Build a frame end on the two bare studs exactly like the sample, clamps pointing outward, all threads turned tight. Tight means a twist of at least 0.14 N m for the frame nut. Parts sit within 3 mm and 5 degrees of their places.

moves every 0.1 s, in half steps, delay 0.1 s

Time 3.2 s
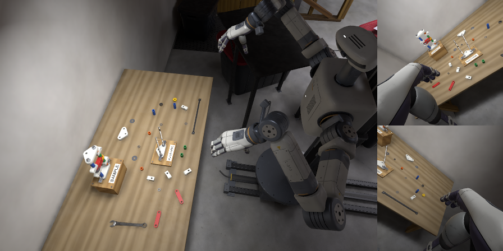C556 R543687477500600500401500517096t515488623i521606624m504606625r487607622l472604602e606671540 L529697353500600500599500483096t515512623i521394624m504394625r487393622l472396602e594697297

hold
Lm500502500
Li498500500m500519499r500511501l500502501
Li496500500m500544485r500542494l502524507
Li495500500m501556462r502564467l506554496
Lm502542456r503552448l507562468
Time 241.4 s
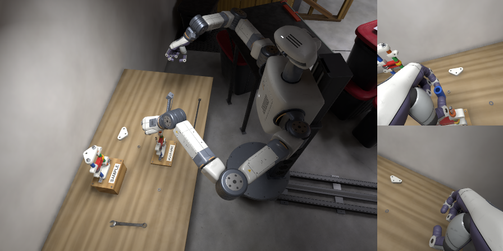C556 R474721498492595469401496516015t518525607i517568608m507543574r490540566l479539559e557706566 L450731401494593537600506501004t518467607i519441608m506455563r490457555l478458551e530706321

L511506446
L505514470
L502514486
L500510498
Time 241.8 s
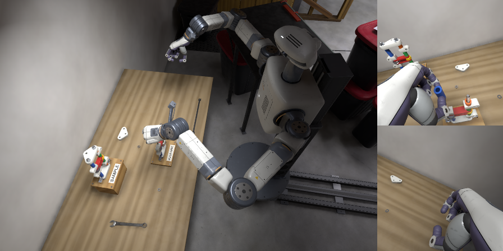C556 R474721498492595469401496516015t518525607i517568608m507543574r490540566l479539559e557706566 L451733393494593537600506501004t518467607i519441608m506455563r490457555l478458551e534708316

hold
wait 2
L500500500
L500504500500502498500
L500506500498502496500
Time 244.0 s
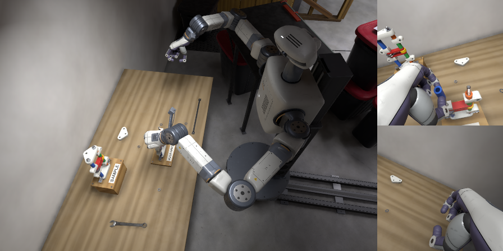C556 R474721498492595469401496516015t518525607i517568608m507543574r490540566l479539559e557706566 L451744393496593536600504500004t518467607i519441608m506455563r490457555l478458551e534712316

L502552500e504516498
L500534500e502506498
L500518500e500506500
L500506500
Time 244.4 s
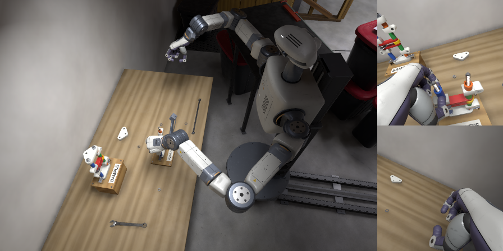C556 R474721498492595469401496516015t518525607i517568608m507543574r490540566l479539559e557705566 L451753393496593536600504500004t518467607i519441608m506455563r490457555l478458551e535715315

hold
hold
Lt501494497i501506497
Lt500498499i500502499
Lt500501500i500499500
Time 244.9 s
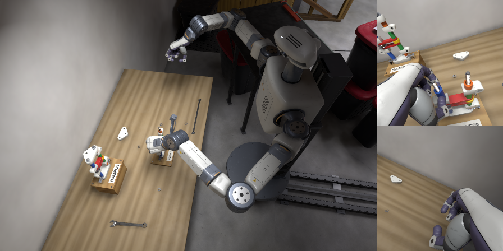C556 R474721498492595469401496516015t518525607i517568608m507543574r490540566l479539559e557706566 L451753393496593536600504500004t518467607i519441608m506455563r490457555l478458551e535716315

Lt500504501i500497500
Lt500506501i500495500
Lt499508500i499491499m500501505r500502504l500502504
Lt499503499i498494499m500502507l500501503
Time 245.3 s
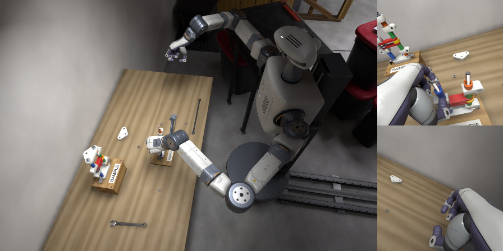C556 R474721498492595469401496516015t518525607i517568608m507543574r490540566l479539559e557706566 L451753393496593536600504500011t518472608i519437609m506455563r490457555l478458551e535716315

Lm500501508r500502507l501502506
Li499500500m500500506l501500503
Lt500499500m500500505r500500502l500500503
Lr500500502l500500502
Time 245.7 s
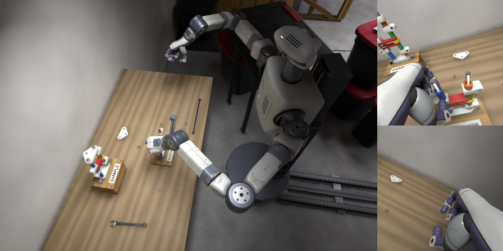C556 R474721498492595469401496516015t518525607i517568608m507543574r490540566l479539559e557706566 L451753393496593536600504500015t517474607i517432608m506456572r490459563l478460556e535716315

Lr500500502
L500498500
L500494496r500500502l501500501
L500486490
L500472480
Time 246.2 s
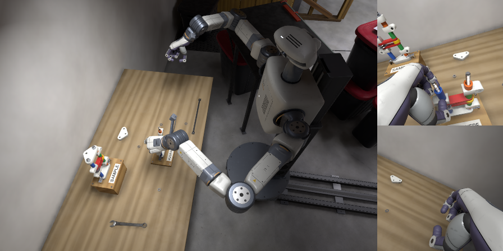C556 R474721498492595469401496516015t518525607i517568608m507543574r490540566l479539559e557706566 L451753393496593536600504500014t517474607i517432608m506457574r490459565l478460559e535715315

L502458472r500501501l500501501
L504438474
L506424486
L506414500
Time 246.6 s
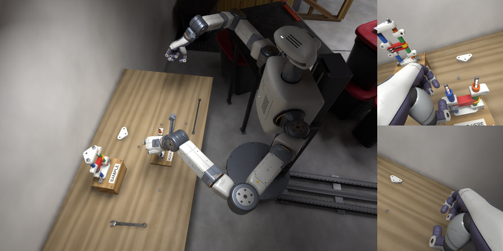C556 R474721498492595469401496516015t518525607i517568608m507543574r490540566l479539559e557706566 L452745388496593536600504500014t517474607i517432608m506457574r490460566l478461560e537712313

L508416510e492460508
L508424514
L508436512
L504454508
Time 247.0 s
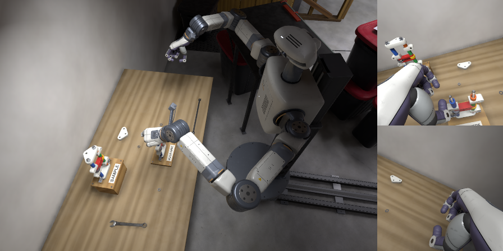C556 R474721498492595469401496516015t518525607i517568608m507543574r490540566l479539559e557706566 L453727390496593536600504500014t517474607i517432608m506457574r490460566l478461560e536704314

L502468506
L500484502
hold
hold
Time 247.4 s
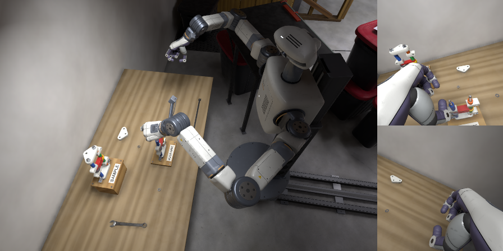C556 R474721498492595469401496516015t518525607i517568608m507543574r490540566l479539559e557706566 L454721391496593536600504500014t517474607i517432608m506457574r490460566l478461560e535702315

hold
B500500501
B500500506
B500500516
B500500529
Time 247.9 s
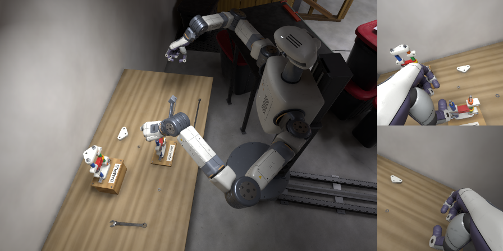C556 R473721497492595469401496515015t518525607i517568608m507543574r490540566l479539559e555706565 L454721389496593536600504501014t517474607i517432608m506457574r490460566l478461560e537702314

B500500541
B500500551
B500500560
B500500569
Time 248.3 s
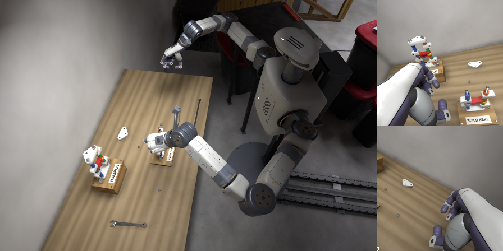C556 R466721480496595468400496502015t518525607i517568608m507543574r490540566l479539559e537706556 L461721370492593535599504514014t517474607i517432608m506457574r490460566l478461560e554702305

B500500575
B500500580
B500500581
B500500583
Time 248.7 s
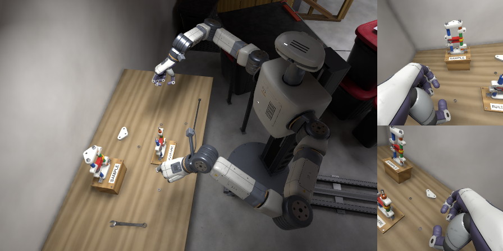C556 R459721447503595468402497481015t518525607i517568608m507543574r490540566l479539559e511706536 L477721339484593533594504535014t517474607i517432608m506457574r490460566l478461560e584702295

B500500581
B500500579
B500500574
B500500566
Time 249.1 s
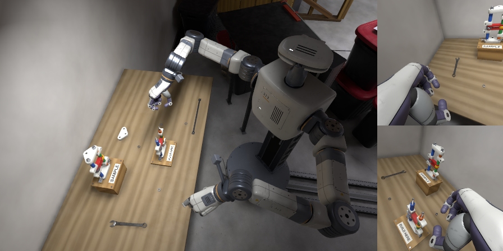C556 R460721412510595470409497459015t518525607i517568608m507543574r490540566l479539559e490706511 L502721311477593528583504555014t517474607i517432608m506457574r490460566l478461560e616702293

B500500558
B500500549
B500500539
B500500527
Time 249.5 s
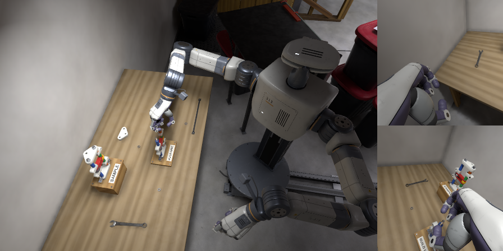C556 R465721389515595472417497445015t518525607i517568608m507543574r490540566l479539559e480706493 L523721296473593524573504568014t517474607i517432608m506457574r490460566l478461560e636702295

B500500515
hold
hold
hold
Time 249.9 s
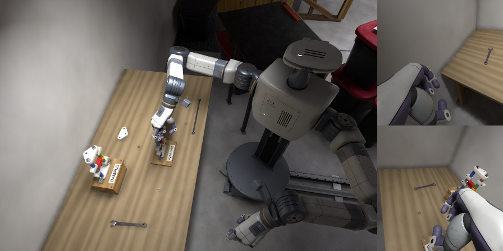C556 R467721383516595472419496441015t518525607i517568608m507543574r490540566l479539559e478706489 L529721292472593523571504571014t517474607i517432608m506457574r490460566l478461560e640702296

hold
hold
R488506506502504500500t499494500i499506500
R474512514502510502500t498490501i499510500
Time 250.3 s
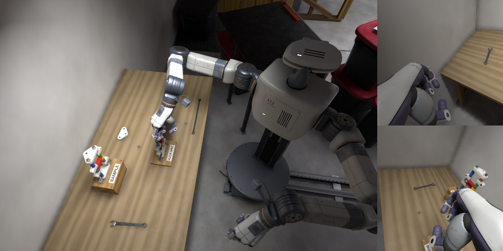C556 R467721383516595472419496442015t518525607i517568608m507543574r490540566l479539559e478706490 L528721292472593523571504571014t517474607i517432608m506457574r490460566l478461560e639702296

R454522527504518504500
R439528533504522504500t499495500
R425536539506528504500
R417542541508532504500
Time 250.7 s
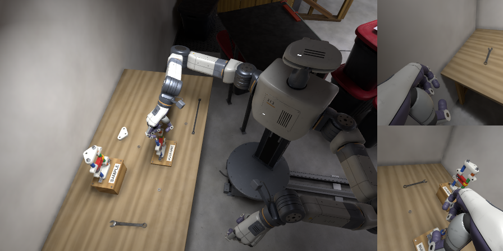C556 R458725388511596473413496450029t516516608i516578608m507543574r490540566l479539559e479707492 L528721293472593523571504571014t517474607i517432608m506457574r490460566l478461560e639702296

R415550543510534504500
R415552543510534504500
R417554545510534504500
R419556545510532504500
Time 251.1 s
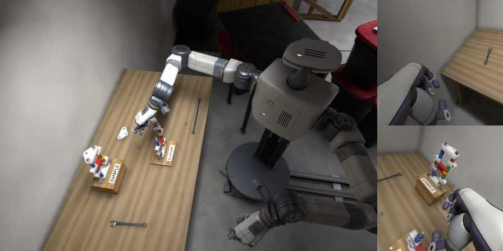C556 R441734396503597477405497471030t516516607i516578608m507543574r490540566l479539559e480709494 L528721292472593523571504571014t517474607i517432608m506457574r490460566l478461560e639702296

R425558547508530504500
R427558551508528504500
R431558559508528502500e502502508
R433558563508526502500
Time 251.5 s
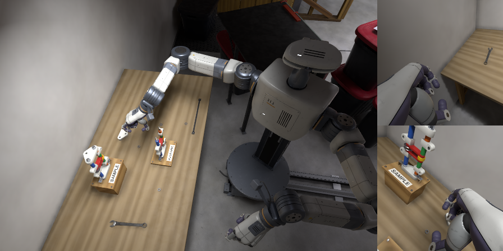C556 R425746406497599483400496491030t516516607i516578608m507543574r490540566l479539559e480711495 L528721292472593523571504571014t517474607i517432608m506457574r490460566l478461560e639702296

R435554565506524502500
R439556565506522500500
R439558567506522500500
R441562565506520500500
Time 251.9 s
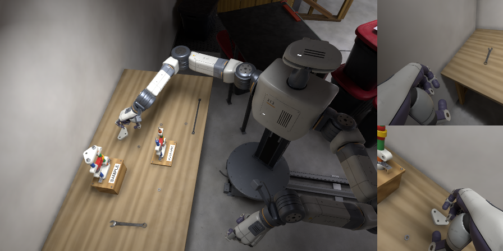C556 R410759421495599489401496510030t516516607i516578608m507543574r490540566l479539559e481713496 L528721292472593523571504571014t517474607i517432608m506457574r490460566l478461560e639702296

R445562561506518502500
R451560551506516502500
R463556537504512500500
R474548522502508500500
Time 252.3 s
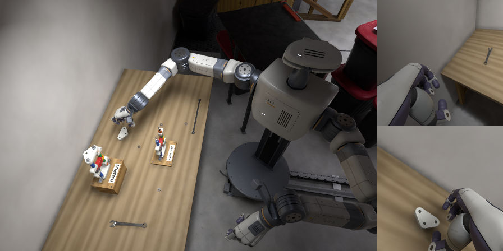C556 R401770432493600493402495521030t516516607i516578608m507543574r490540566l479539559e481715495 L528721293472593523571504571014t517474607i517432608m506457574r490460566l478461560e639702296

R486534510
R494522502
R498510500500502500500
hold
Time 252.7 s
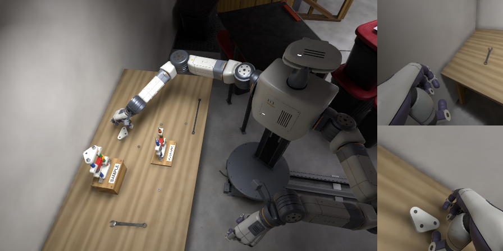C556 R397777435493600494403495524030t516516607i516578608m507543574r490540566l479539559e480717493 L528721292472593523571504571014t517474607i517432608m506457574r490460566l478461560e639702296

hold
hold
R498508494
R496520488
R496536480
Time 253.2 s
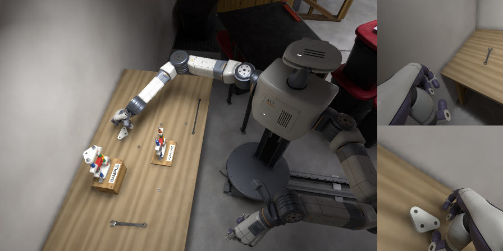C556 R397779434493600494403495525030t516516607i516578608m507543574r490540566l479539559e479718491 L528721293472593523571504571014t517474607i517432608m506457574r490460566l478461560e639702296

R496544478e487510470
R496546482
R496540488
R498528496
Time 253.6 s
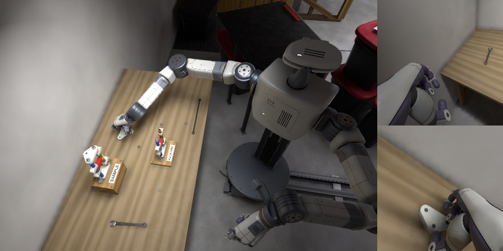C556 R396787430494600494403495525030t516516607i516578608m507543574r490540566l479539559e478720487 L528721292472593523571504571014t517474607i517432608m506457574r490460566l478461560e639702296

R500514498
hold
hold
R500500500
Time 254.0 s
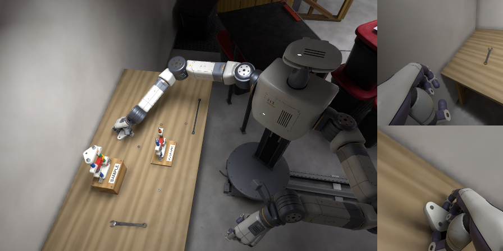C556 R396790430493600494403495525030t516516607i516578608m507543574r490540566l479539559e478721486 L528721292472593523571504571014t517474607i517432608m506457574r490460566l478461560e639702296

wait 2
Rt500504499i500495500
hold
Rt500502500i500499500
Rt500503500i500497498r500500499
Rt500507499i501493497m500500497r500500497l500500497
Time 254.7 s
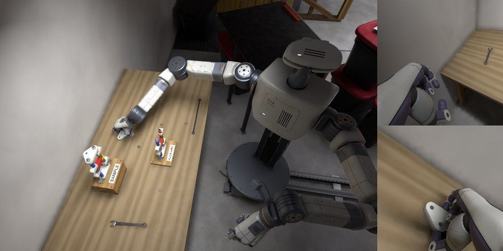C556 R396790430493600494403495525028t516517607i516577608m507543574r490540566l479539559e478721486 L528721292472593523571504571014t517474607i517432608m506457574r490460566l478461560e639702296

Rt501510498i502489496
R500496500m500500497r500500497
R500486500t501511497i501489497m500500497r500500497l501501498
R504474506500496500500m500500497l501501498
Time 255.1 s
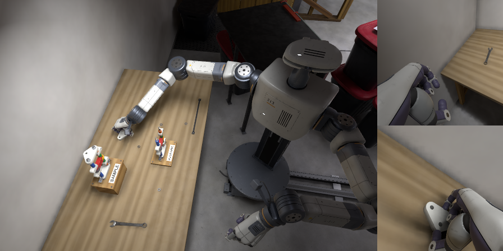C556 R396790430493600494403495525027t516518607i516575607m507543571r490540562l479540557e478721486 L528721292472593523571504571014t517474607i517432608m506457574r490460566l478461560e639702296

R508464512500488500500m500500497r500500497l501501498
R514466520500480500500i502489497m500500497r500500497l500500498
R518474522500470500500
R522486522500466500500m500500497r500501497l500500498
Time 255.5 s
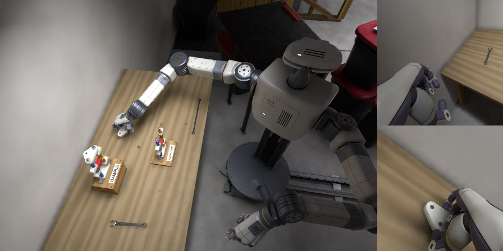C556 R398783433494600494401495516026t516518607i516576607m507543567r490540559l479540554e479718491 L528721292472593523571504571014t517474607i517432608m506457574r490460566l478461560e639702296

R522494522500462500500
R522498520500462500500
R520498520500464500500m500501498r499501499l500501499
R522498520500464500500
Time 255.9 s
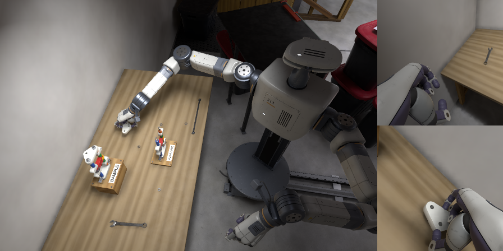C556 R402782437495600493401495489026t516518607i517576607m507543564r490541557l479541552e484715501 L528721292472593523571504571014t517474607i517432608m506457574r490460566l478461560e639702296

R522500520500462498500
R522500520500462498500m500501499r500502499
R522498520500462500500
R522498520500462500500
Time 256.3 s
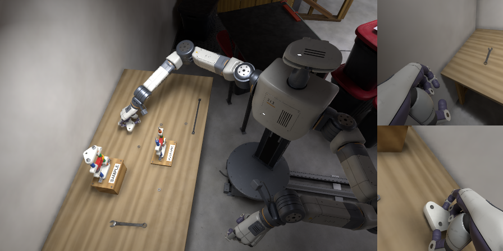C556 R407782440498600492407495465027t516518607i517576607m507545563r490542556l478542551e488712507 L528721292472593523571504571014t517474607i517432608m506457574r490460566l478461560e639702296

R522498518500462500500
R522500518500462500500
R522500520500464500500
R522500520500462500500
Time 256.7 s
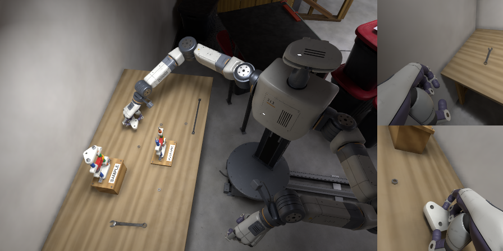C556 R412782445500600492421495439027t516518607i517576607m507545562r490543556l478542551e492710512 L528721292472593523571504571014t517474607i517432608m506457574r490460566l478461560e639702296

R522502520500462500500
R522508518500464498500
R520516516500466498500
R516526512500472500500
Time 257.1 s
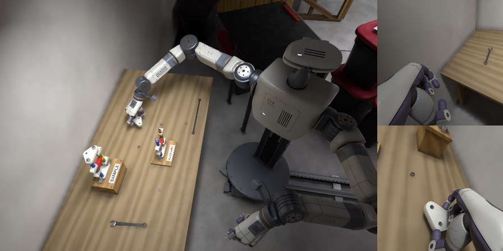C556 R416783448503600492438496422027t516518607i517576607m507545562r490543556l478542551e493709514 L528721292472593523571504571014t517474607i517432608m506457574r490460566l478461560e639702296

R510536508500482500500
R504534504
R502524502500498500500
R500512500
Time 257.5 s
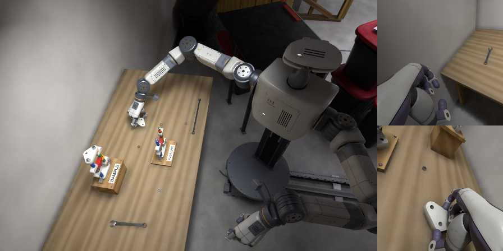C556 R417789449503600492445495417027t516518607i517576607m507545562r490543556l478542551e492710512 L528721292472593523571504571014t517474607i517432608m506457574r490460566l478461560e639702296

hold
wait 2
R500500500t500505499i500494499
Rt501500500i500499500
Rt499498500i500502500
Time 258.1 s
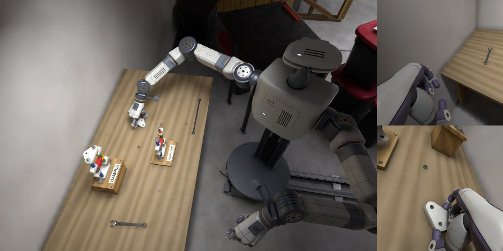C556 R417790449503600492445495417027t516518607i516576607m507545562r490543556l478542551e492711512 L528721292472593523571504571014t517474607i517432608m506457574r490460566l478461560e639702296

Rt499496503i500504503
Rt498492508i499509511m500499503r500499502l500499502
Rt499485515i499521517m500499506r500497503l500499504
Rt498479514i500519513m500500507r500499505l500499503
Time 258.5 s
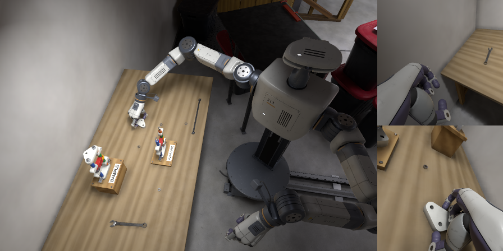C556 R417790449503600492445495417034t515514610i516581612m507545563r490543556l478541552e492710512 L528721292472593523571504571014t517474607i517432608m506457574r490460566l478461560e639702296

Rt495479509i500511506m500500506r500499503l501498503
Rt498477501i500504500m500500506r500501505l501498503
Rt503482496r500499505l501499503
Rt505488497r500499505
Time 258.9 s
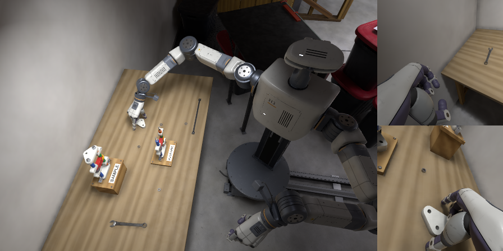C556 R417787448503600493444495417060t512497625i515601625m507544571r490541561l479539556e492710512 L529721292472593523571504571014t517474607i517432608m506457574r490460566l478461560e639702296

Ri500501500m500500501l500500502
hold
Rt503499499
Rt503500499
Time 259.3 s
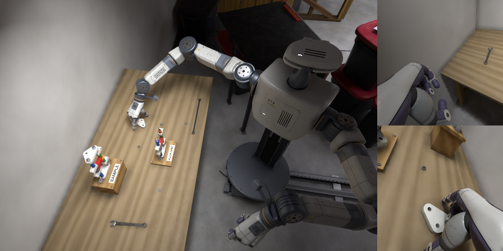C556 R417788449503600494444496417072t515487623i515603625m507544574r490540566l478539559e492711512 L529721292472593523571504571014t517474607i517432608m506457574r490460566l478461560e639702296

Rt503501500
Rt504503501
Rt501504501
Rt501505501
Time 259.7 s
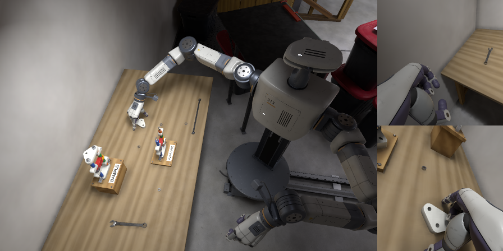C556 R417788449503600494444497417071t515487622i515602625m507544574r490540566l478539559e492710512 L529721292472593523571504571014t517474607i517432608m506457574r490460566l478461560e639702296

Rt502506502
R504510502t502507502
R502500500t503508502
R490488492496504500500t505508501
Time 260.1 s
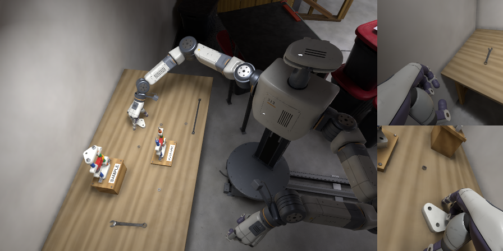C556 R417788450503600494445497417069t515489623i515602625m507544574r490540566l478539559e492710512 L529721292472593523571504571014t517474607i517432608m506457574r490460566l478461560e639702296

R470474479494512500500t503505501
R447468465496522500500t500499500
R425470453496532498500t497496500
R413478447498538496500
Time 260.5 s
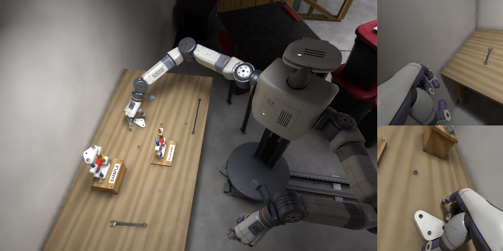C556 R410783445503600492436496423064t518494624i515602625m507544574r490540566l478539559e488713507 L528721293472593523571504571014t517474607i517432608m506457574r490460566l478461560e639702296

R411486448498540496500t498498500e455516427
R415488449498540498500
R421486453496538498500
R431490457496540498500
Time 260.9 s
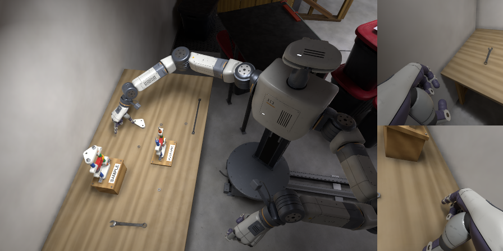C556 R393780434504599488418496443067t515491624i515602625m507544574r490540566l478539559e479716492 L528721292472593523571504571014t517474607i517432608m506457574r490460566l478461560e639702296

R437494463496540498500
R447496469498540498500
R458498477498540498500
R470498483496540500500
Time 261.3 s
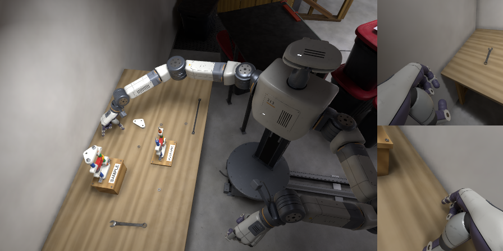C556 R381778427502599485405497468067t515491624i515602625m507544574r490540566l478539559e475717478 L528721292472593523571504571014t517474607i517432608m506457574r490460566l478461560e639702296

R482498490494540500500
R498498500494538498500e498484500
R514498510494538498500
R530498521494540500500
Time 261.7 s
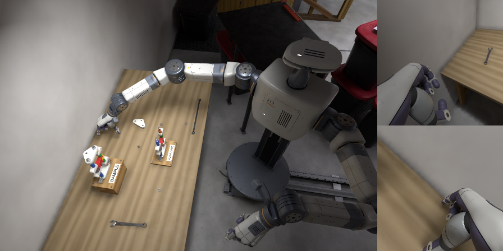C556 R378778425499598482400497491067t515491624i515602625m507544574r490540566l478539559e474716476 L528721292472593523571504571014t517474607i517432608m506457574r490460566l478461560e639702296

R549498531492540500500
R563498541492540498500
R577496551492540498500
R587494557492538500500
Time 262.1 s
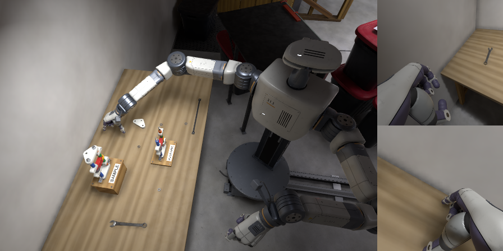C556 R386777431494597478402498518067t515491624i515602625m507544574r490540566l478539559e477712488 L528721292472593523571504571014t517474607i517432608m506457574r490460566l478461560e639702296

R593494560492536500500
R593494560494532500500
R589494558494528500500
R579494551494524500500
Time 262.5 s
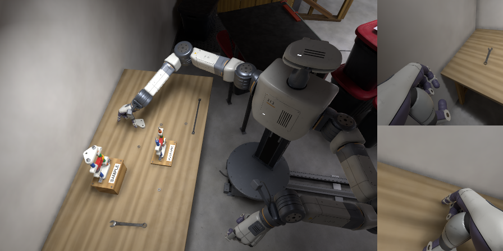C556 R406776444486596475410498544067t515491624i515602625m507544574r490540566l478539559e489711509 L528721293472593523571504571014t517474607i517432608m506457574r490460566l478461560e639702296

R563496541496518498500
R545498529498512498500
R528500520498508498500
R514500510
